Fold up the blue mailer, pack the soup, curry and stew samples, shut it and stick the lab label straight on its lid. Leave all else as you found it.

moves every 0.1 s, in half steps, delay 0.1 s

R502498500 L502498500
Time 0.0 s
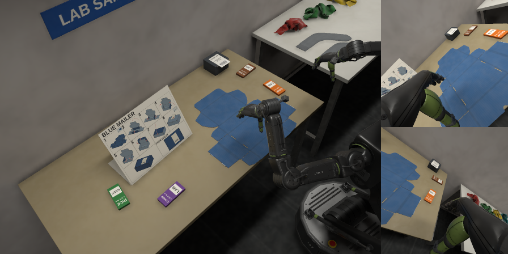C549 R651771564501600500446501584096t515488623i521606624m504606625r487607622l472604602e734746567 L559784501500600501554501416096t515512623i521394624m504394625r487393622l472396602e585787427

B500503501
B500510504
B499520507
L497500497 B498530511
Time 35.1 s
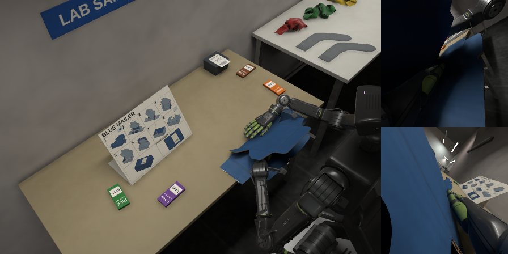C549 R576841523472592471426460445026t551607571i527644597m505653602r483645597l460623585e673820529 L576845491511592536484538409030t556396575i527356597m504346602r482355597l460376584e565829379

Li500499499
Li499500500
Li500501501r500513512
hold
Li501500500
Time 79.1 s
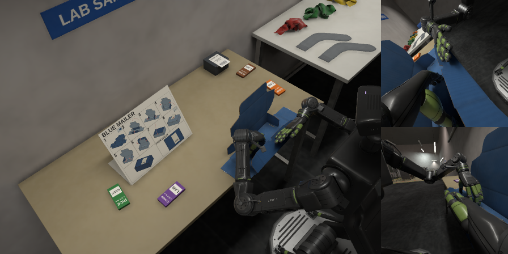C549 R615826497502568427408473472030t555604574i527643596m505653602r483642601l460624583e698830518 L565829497501600504432504427096t515513622i521394624m504393626r487393621l472395602e544810411

R491534508
R491532508l482493504 Lm504509502
Lm504509502
R493524506l481491506 Lm504509502
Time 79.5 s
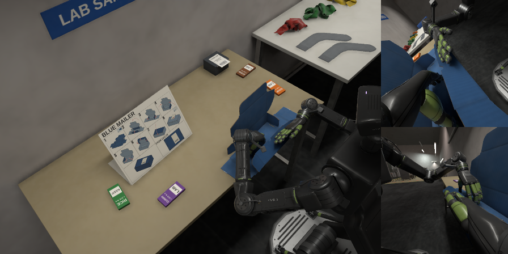C549 R614828498501569427408472472030t555604574i527643596m505653602r483642601l465626581e699830517 L565829497501600504432504427096t515513622i521394624m504393625r487393621l472395602e544810411

Rl479490507
Rl478489507
Rl477489507 Lm503510502
Rl476490505
Rl475489506
Rl474488506
hold
Rl473488505
Rl473487506 Lt497494501
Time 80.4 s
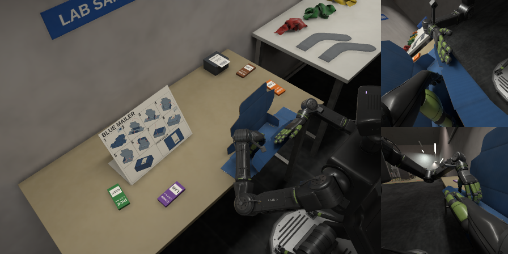C549 R614828498500569427408471473030t555604574i527643596m505653602r483642601l466626582e699830517 L566829497501600504432504427096t515513622i521394624m504393625r487393621l472395602e544810411

Rr500499500l473486507 Lm503510501
Rr499503496l473485508
hold
Rl473484508
Rl473484509
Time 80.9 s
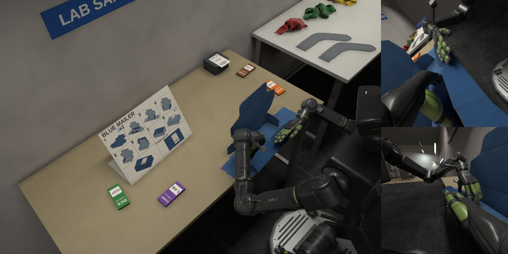C549 R614828498500569427408471473030t555604574i527643596m505653602r482642601l466625583e699830517 L566829497501600504432503427096t515513622i521394624m504394624r487393621l472395602e544810411

Rr500503496
Lm503509503
Rl473484509
Rl473483509
Lm502509503
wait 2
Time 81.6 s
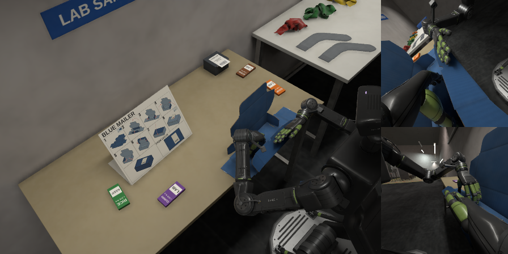C549 R614828499500569427408471473030t555604574i527643596m505653602r483642601l467624584e699830517 L566829497501600504432504427096t515513622i521394624m504394625r487393621l472395602e544810411

Lm502509502
Rl473483509
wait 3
Rl473482509
hold
hold
Rl473482510
R496528501
R497534503
R496542501e494506493
R496546501 Lm502508501
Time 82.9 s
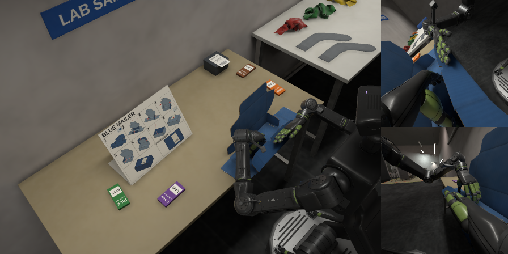C549 R614829499499569427409470473030t555604574i527643596m505653602r483642601l469625583e699831516 L566829497501600504432504427096t515513622i521394624m504394625r487393621l472395602e544810411

R496548501 Lt498494501
R497546503
R495544503l471480512 Lm502508502
R495542503 L497534497
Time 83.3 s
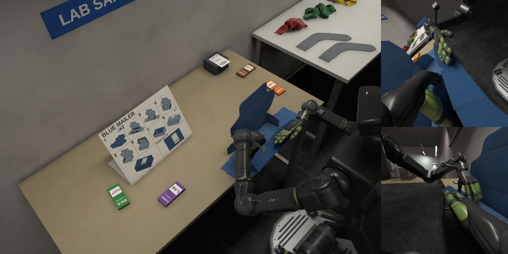C549 R614831499496570428410467472030t555604574i527643596m505653602r483642601l469626582e699831515 L566829497501600504432503427096t514513622i521394624m504394625r487393621l472395602e544810411

Rl472479513 Lt499494501
Rl472478514
hold
Rl472477514 Lm503508503
Rl472477515
Lt500495501
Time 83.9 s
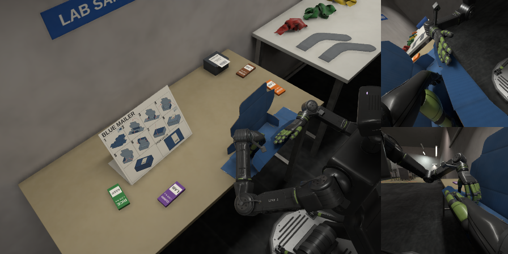C549 R614831499495570429410466472030t555604574i527643596m505653602r483642601l469626582e699832514 L566829497501600504432504427096t514513622i521394624m504394625r487393621l472395602e544810411

Rl472476515
hold
hold
Rl472476515
Rl472475515
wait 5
Lt500495501m503507502
hold
hold
hold
Lm503507501
hold
hold
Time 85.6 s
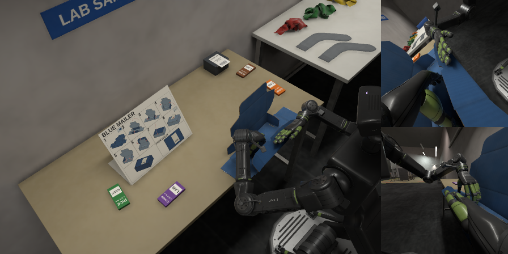C549 R613831499495570429410466473030t555604574i527643596m505653602r483642601l470625583e699832514 L566829497501600504432504427096t515513622i521394624m504394625r487393621l472395602e544810411

Rr500499500
Rr500503496l472476514
hold
Lt501495501m503507503
hold
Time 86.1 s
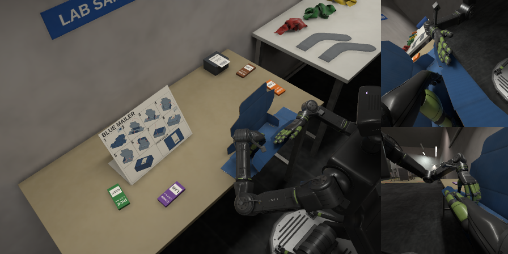C549 R613831499495570429410466473030t555604574i527643596m505653602r483642602l470625583e699832514 L566829497501600504432503427096t515513622i521394624m504394625r487393621l472395602e544810411

hold
Rl472477514 Lm502507502
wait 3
Rl471478514
hold
hold
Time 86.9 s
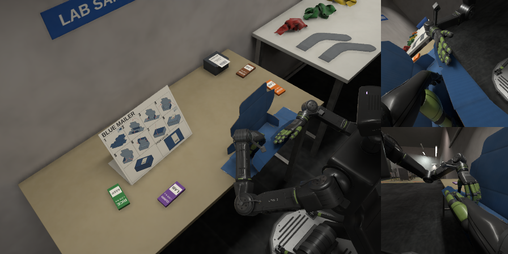C549 R614831499495570429410466472030t555604574i527643596m505653602r483642601l470626582e699832514 L566829497501600504431504427096t515513622i521394624m504394625r487393621l472395602e544810411

hold
Rl471478514
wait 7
Rr500499500
Rr500503496l472477513
R496536501
R498530500
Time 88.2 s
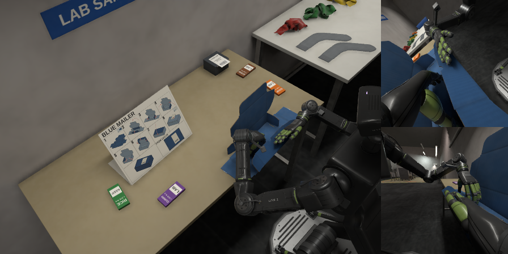C549 R614831499495570429410466472030t555604574i527643596m505653602r483641603l470625582e699832514 L566829497501600504431504427096t515513622i521394624m504394625r487393621l472395602e544810411

R500518498l472476514
R502504498
R503490497l472477512
R505478497r499503496l472481508 Lm501506502
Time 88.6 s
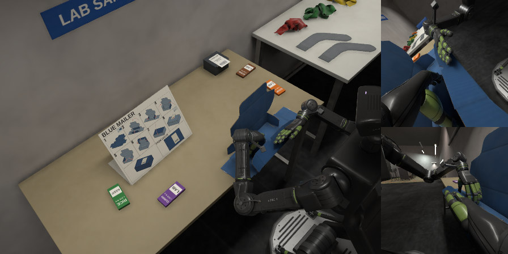C549 R614828498500569427408471473030t555604574i527643596m505653602r483642601l467617591e698831516 L565829497501600504431504427096t516513622i521394624m505394625r487393621l472395602e544810411

R506480499496502482500l475484505 L499534494t499495501
R507490503506502490500l480489501
R511500504518500500500l485494499 Lt499495501m501507502
R513510505529498510500l489501496
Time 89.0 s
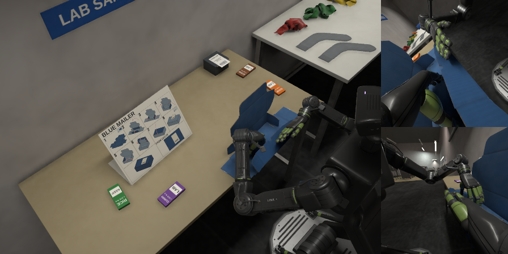C549 R616823496502572431408474470030t555604574i527643596m505653602r482642601l448602599e699829519 L565829497501600504431504427096t516513622i521394624m505393625r487393621l472395602e544810411

R515518503536498515500l496508494
R515522501538498516500l501510494
R516524499538496516500l503509495
R518524498538494516500l502507496e536498486
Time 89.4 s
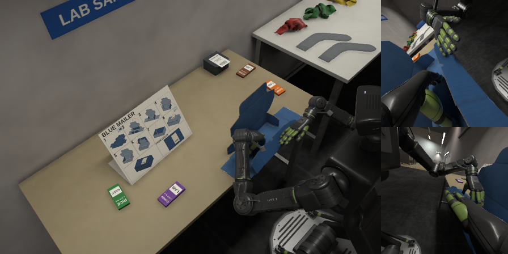C549 R620827497494588453413472460030t555604574i527643596m505653602r482642601l446610594e707827518 L565829497501600504431504427096t516513622i521394624m505394625r487393621l472395602e544810411

R521522504534494515500l503504497e539498483 Lt498495501m500507502
R528518516525496513500l504505496
R535518527516496509500l505505496
R537518531512496508500l505504497 L499532496
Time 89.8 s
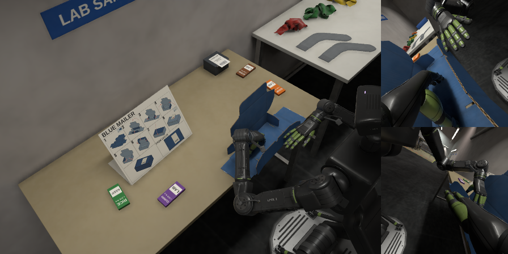C549 R626831499485595475418473450030t555604574i527643596m505653602r482642601l451617589e717826515 L565829497501600504431504428096t515513622i521394624m504394625r487393621l472395602e544810411

R538516535512496508500l504503498
R539514537512494508500l506503498 Lt498494501
R542510542513494501500l505503498
R544498552516492488500
